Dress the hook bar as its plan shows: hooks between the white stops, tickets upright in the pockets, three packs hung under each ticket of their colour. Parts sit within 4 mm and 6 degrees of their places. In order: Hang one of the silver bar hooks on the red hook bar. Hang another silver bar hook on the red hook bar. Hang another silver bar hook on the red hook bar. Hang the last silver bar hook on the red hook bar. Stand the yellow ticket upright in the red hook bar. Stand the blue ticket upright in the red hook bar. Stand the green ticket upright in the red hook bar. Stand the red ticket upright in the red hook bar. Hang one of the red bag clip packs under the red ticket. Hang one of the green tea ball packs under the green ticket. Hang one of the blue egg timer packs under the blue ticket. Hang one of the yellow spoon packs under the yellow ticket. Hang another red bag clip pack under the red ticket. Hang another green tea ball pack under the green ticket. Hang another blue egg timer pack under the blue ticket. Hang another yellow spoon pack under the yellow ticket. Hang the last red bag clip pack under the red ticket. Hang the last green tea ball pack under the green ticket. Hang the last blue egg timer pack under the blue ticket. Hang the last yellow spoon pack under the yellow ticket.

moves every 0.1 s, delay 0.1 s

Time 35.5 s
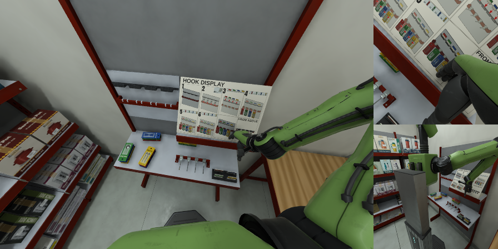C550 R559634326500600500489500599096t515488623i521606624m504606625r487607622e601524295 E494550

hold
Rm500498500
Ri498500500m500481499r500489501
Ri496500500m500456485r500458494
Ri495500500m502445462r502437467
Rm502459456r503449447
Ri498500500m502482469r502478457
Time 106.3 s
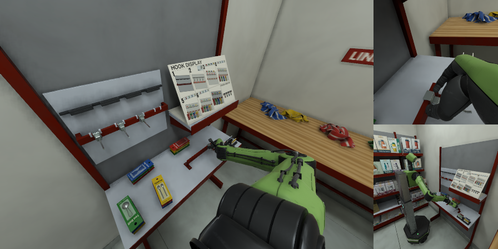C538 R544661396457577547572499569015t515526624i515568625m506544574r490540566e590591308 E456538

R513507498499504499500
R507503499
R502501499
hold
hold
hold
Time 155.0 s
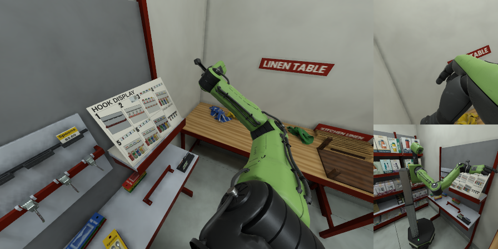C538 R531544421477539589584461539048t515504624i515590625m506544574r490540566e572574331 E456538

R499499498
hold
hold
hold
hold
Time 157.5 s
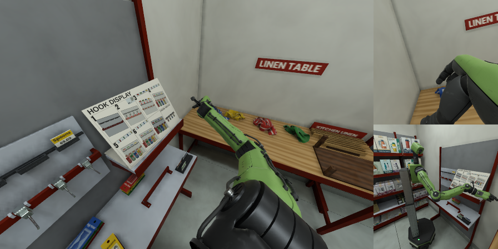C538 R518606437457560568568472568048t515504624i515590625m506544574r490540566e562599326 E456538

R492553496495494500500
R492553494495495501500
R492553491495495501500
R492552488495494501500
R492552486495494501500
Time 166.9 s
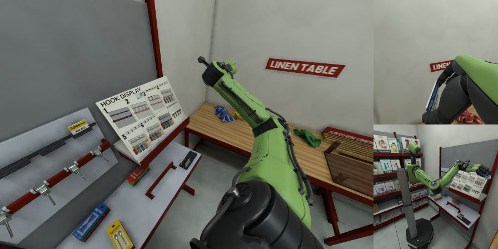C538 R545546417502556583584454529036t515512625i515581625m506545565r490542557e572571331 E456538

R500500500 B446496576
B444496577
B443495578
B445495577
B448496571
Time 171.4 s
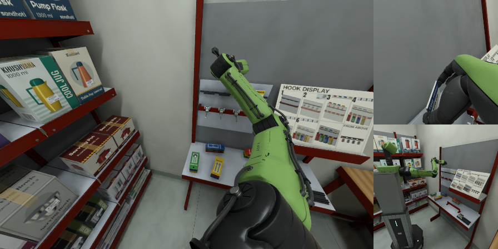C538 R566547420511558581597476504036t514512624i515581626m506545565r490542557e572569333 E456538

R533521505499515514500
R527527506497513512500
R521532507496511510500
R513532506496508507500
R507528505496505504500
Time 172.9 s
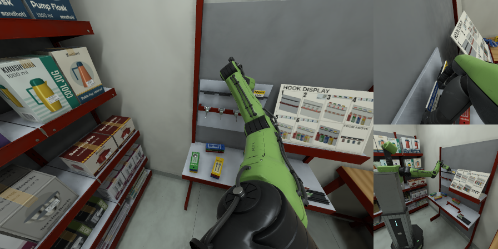C538 R582570425516569570597501477036t516512624i515581626m506545565r490542557e567573335 E456538

hold
Rt499507500
R500500500
hold
R500501500
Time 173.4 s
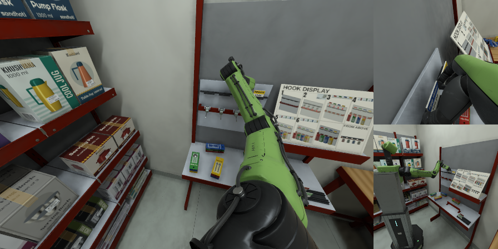C538 R582569425516569570597501477036t515512624i515581626m506545565r490542557e567573335 E456538

R500502500
R499504500
R499505500499500500500
R500505500
R500504500
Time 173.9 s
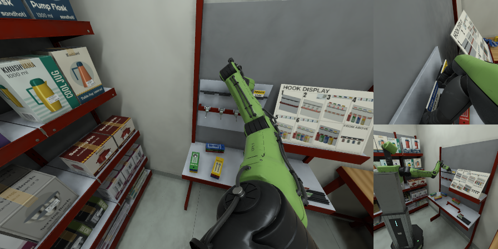C538 R582571425516570570597500477036t515512624i515581626m506545565r490542557e567573335 E456538

R500503500
R500503500499500500500
R500503499
R500502499
R500502500
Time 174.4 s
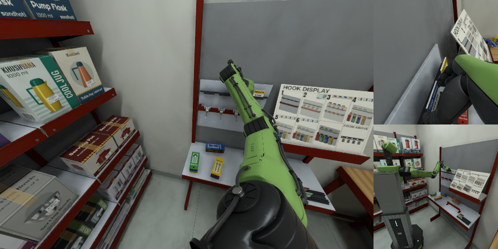C538 R582573425517571569597500477036t515512624i515581626m506545565r490542557e566574335 E456538

R500501500500500500500
hold
hold
R500501500t501506500i501494500
R500501500501501501500t501505500i501495500m500499501r500500501
R500502500t501504500i500496500m500499502r500500502
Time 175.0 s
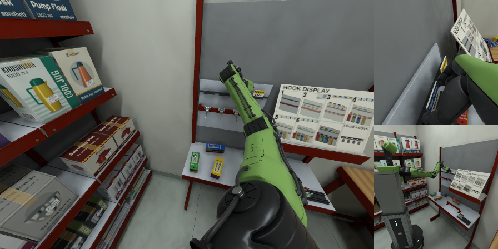C538 R582574426517571569597500476036t515512624i515581626m506545565r490542557e566574335 E456538

Rt500503500m500499503r500499503
R499502500i500497500m500500503
Rt500503500r500499502
Rm500500502r500500502
Rr500500502
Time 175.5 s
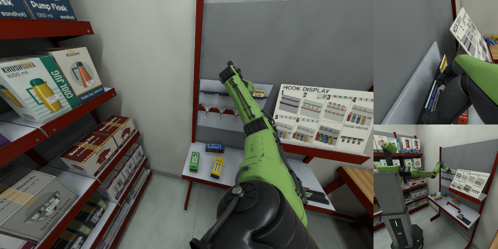C538 R582574426517570569597501476036t515512625i515582626m506544569r490541561e566574335 E456538

Rt500502500
Rm500500501
Ri500498500
Rt500501500i500499500
Rt500499500i500501500m500500499
Rt500498500i500502500
Rt500496500i500503500
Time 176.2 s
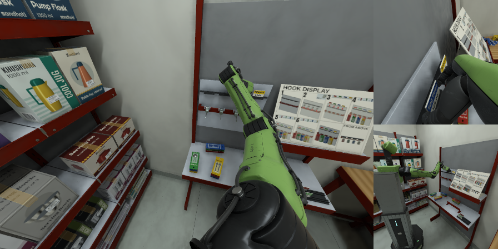C538 R582575426517570569597501476037t516511625i515583626m506544570r490541562e566574335 E456538

Ri500503500
Rm500500502r500500501
Rm500500503r500499502
Ri500501500m500500504r500499503
hold
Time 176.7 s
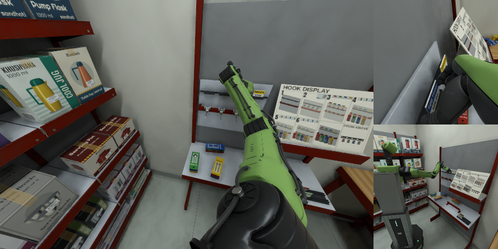C538 R582575426517570569597501476042t516507625i515586626m506544571r490541564e566574335 E456538

Rm500500502
Rr500500501
hold
R500499499t500496500i500504500
R499496496500501499500
R497491491499501499500
R493486486498501499500
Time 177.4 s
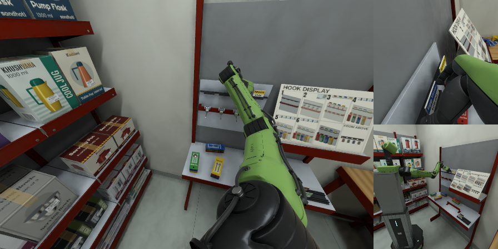C538 R581573424518571569597500475048t515504625i515590626m506543574r490540566e567574334 E456538

R488484483497500498500
R478493486496495496500
R469506492494490494500
R461519497492485493500
R458527499491482492500
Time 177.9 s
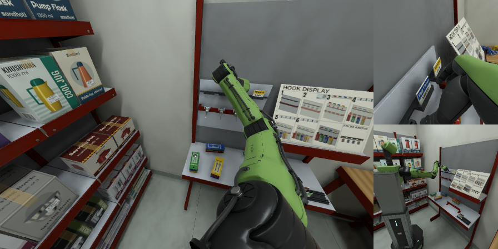C538 R568573418515575564599490488048t515503625i515590626m506543574r490540566e566577334 E456538

R458533499490481491500
R460536496489481491500
R464538494489482492500
R468538493489483492500
R472537492489484492500
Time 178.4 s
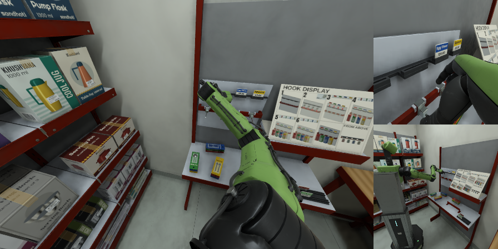C538 R548593415509585553594475524048t515503625i515590626m506543574r490540566e564589331 E456538

R475536491490485493500
R478536489490486493500
R480535488490486493500
R482535487490487493500
R484536486490487493500
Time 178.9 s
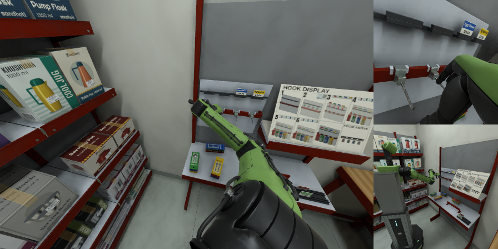C538 R537612408509592539580470553048t515503625i515590626m506543574r490540566e563598326 E456538

R485536484490487493500
R486537483490486493500
R487537481489486493500
R488537480489486493500
R490538479489485493500
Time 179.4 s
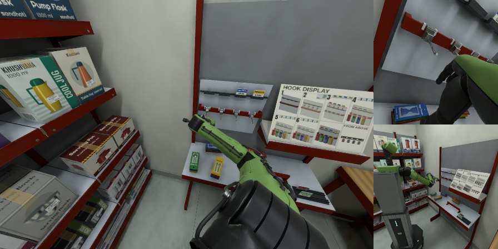C538 R531632398514596523559473576048t515503625i515590626m506543574r490540566e564606319 E456538

R491539477489484492500
R492540474489483492500
R493542472488482492500
R494542470488482492500
R496542468488481492500
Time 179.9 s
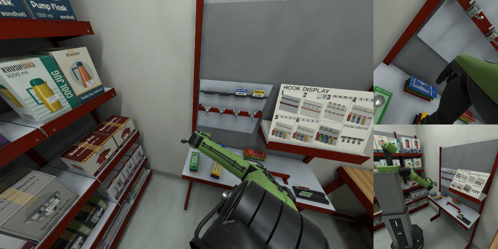C538 R528654384524597509528484595048t515503625i515590626m506543574r490540566e567614308 E456538

R497541466489480492500
R499540465489479492500
R500540464489479493500
R501538464489479493500
R502536462490478493500
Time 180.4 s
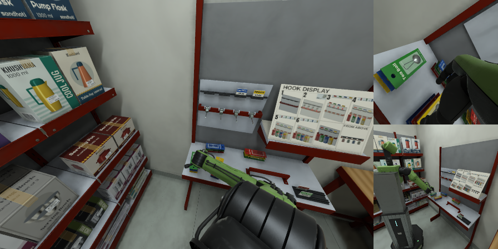C538 R529674365537593501489503599048t515503625i515590626m506543574r490540566e573619295 E456538

R503535461491478494500
R505534460491477494500
R506532459492477494500
R506530458492476495500
R507528457493476496500
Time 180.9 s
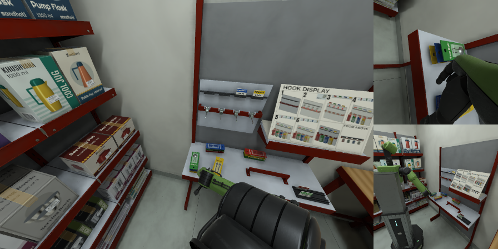C538 R532691344546588505450521584048t515503625i515590626m506543574r490540566e579621279 E456538

R507526455494476496500
R508523455495475496500
R509520454496474497500
R509518454497474498500
R509515454498475498500
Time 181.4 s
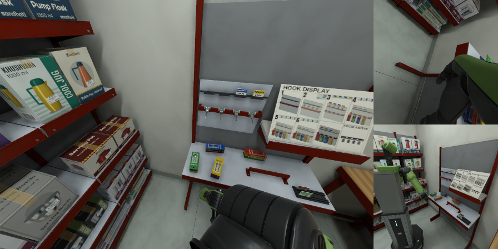C538 R537703321546586520420532550048t515503625i515590626m506543574r490540566e586617263 E456538

R509512455500475499500
R508509460501477499500
R508506465501481499500
R506503473501486500500
R505501482501490500500
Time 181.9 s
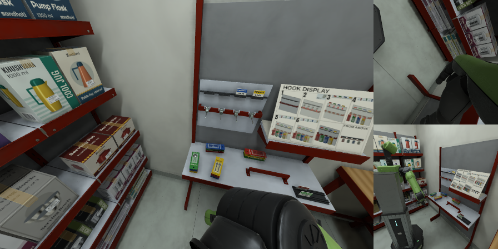C538 R541707302536585538407533516048t515503625i515590626m506543574r490540566e591611249 E456538

R503500490
R501500496500499500500
hold
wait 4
R500501500
hold
